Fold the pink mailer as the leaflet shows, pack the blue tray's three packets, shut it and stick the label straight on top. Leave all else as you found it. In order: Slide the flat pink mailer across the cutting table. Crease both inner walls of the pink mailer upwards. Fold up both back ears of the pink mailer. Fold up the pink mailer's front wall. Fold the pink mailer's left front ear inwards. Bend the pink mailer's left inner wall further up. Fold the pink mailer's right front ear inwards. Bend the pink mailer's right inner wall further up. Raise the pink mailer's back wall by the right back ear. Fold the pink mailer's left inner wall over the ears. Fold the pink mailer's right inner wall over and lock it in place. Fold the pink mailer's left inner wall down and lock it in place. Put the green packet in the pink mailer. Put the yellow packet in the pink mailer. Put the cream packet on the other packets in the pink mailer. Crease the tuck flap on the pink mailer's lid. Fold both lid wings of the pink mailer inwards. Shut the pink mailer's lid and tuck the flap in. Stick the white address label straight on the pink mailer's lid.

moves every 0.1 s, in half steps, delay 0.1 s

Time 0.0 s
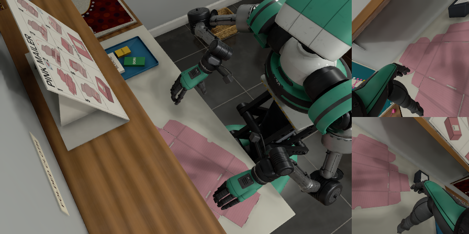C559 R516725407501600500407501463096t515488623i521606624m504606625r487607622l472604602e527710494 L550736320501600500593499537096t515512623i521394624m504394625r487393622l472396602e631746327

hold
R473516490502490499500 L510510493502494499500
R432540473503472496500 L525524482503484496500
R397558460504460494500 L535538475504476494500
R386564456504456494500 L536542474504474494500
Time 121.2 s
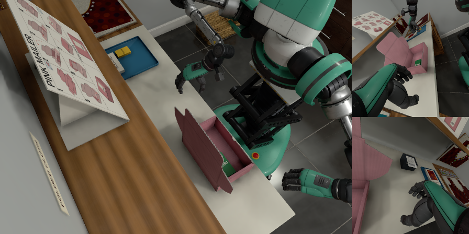C559 R515734424500600492400500506063t514507625i521585626m504586625r487586622l473588609e509682503 L602730324485598509586518452047t515484624i521422625m504422625r487422621l472419609e670739353

R401506604503536501500e511524599
R399506601503536501500e518526589
R398506599502534499500e521526583
R398506599502534499500e524524575
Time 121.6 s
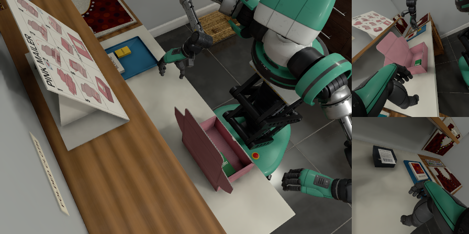C559 R495735445498600493404500529063t514507625i521585626m504586625r487586622l473588609e511687524 L602730324485598509586518452047t515484624i521422625m504422625r487422621l472419609e670739353

R399506601501534502500e526522561
R401504600501536502500e524518555
R401504600501536502500
R398504599501534502500
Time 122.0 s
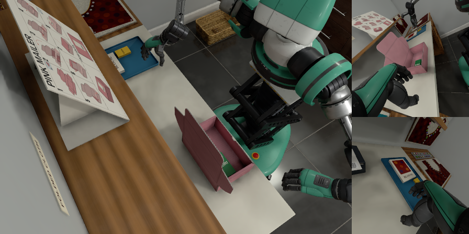C559 R475737465497600493414501551063t514507625i521585626m504586625r487586622l473588609e516692538 L602730324485598509586518452047t515484624i521422625m504422625r487422621l472419609e670739353

R398506597501534502500
R398506599500534500500
R400504598500534500500e502502504
R400504598501534502500e498498496
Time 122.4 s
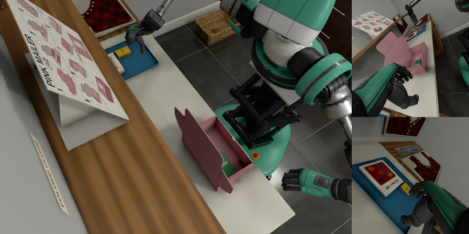C559 R455738485496600494429501570063t514507625i521585626m504586625r487586622l473588609e519695543 L602730324485598509586518452047t515484624i521422625m504422625r487422621l472419609e670739353

R402512593501534502500e491498486
R422550574501528502500e488514484
R446578550501518502500
R472564524 L500498500
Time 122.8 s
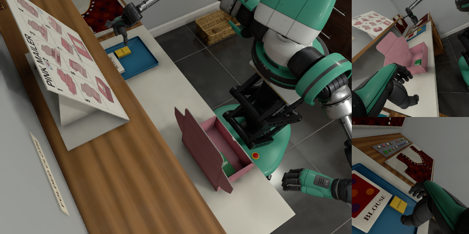C559 R437744502495600495445501583063t514507625i521585626m504586625r487586622l473588609e518696542 L602730324485598509586518452047t515484624i521422625m504422625r487422621l472419609e670739353

R490528507501504502500
hold
R501498497501500502500
hold
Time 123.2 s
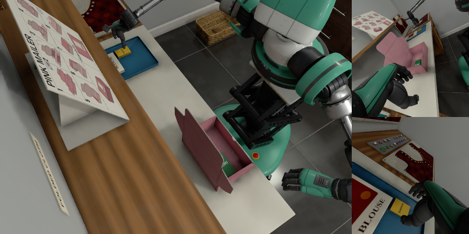C559 R435750504495600496447501585063t514507625i521585626m504586625r487586622l473588609e517698541 L602730324485598509586517452047t515484624i521422625m504422625r487422621l472419609e670739353

R501516502t501501500i500501500r500498500l500498500
R504546503
R504570503t500502500i500499500m500498500
R503574501t500501500i500500499m500499500
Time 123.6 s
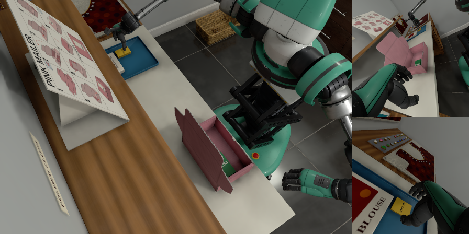C559 R435756505494600496447500585063t515508625i521586626m504586625r487585622l473586609e517699541 L602730324485598509586517452047t515484624i521422625m504422625r487422621l472419609e670739353

R501564502t500501500
R501550502t500501500i500499500m500499500
R500534500
hold
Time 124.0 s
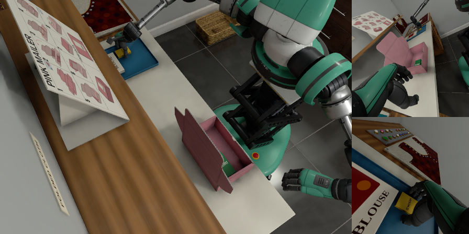C559 R435767505494600496447500585061t515509625i521585625m504584624r487585622l473586609e516703540 L602730324485598509586517452047t515484624i521422625m504422625r487422621l472419609e670739353

Ri500499500
hold
hold
Rt500502500i500497500m500498501r500497500l500498500
Rt500508500i500492500m500492501r500492500l500492500
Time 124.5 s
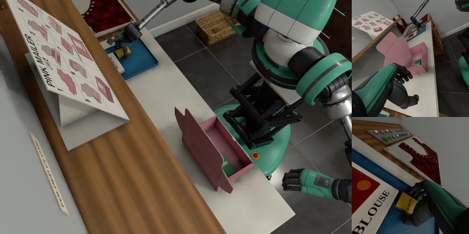C559 R435767505493600497447499585060t515510624i521584625m504585624r487584622l473586609e516703540 L602730324485598509586518452047t515484624i521422625m504422625r487422621l472419609e670739353

Rt500512500i500488500m500488501r500488500l500489500
Ri500488500r500488500l500490500
Rt500511500i500488500m500489501r500488500l500489500
Rt500499500i500501500m500489501r500499500l500496500
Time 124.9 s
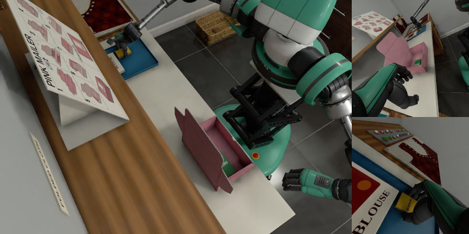C559 R435767505493600497447499585043t515516625i521573626m504575625r487572622l473574610e516703540 L602730324485598509586518452047t515484624i521422625m504422625r487422621l472419609e670739353

Rt501504499i500498499m500502500r501498499
Rt501512498i500495498m500504500r501497499
Rt501520496i500491498m500503500r500498499
Rm501500500
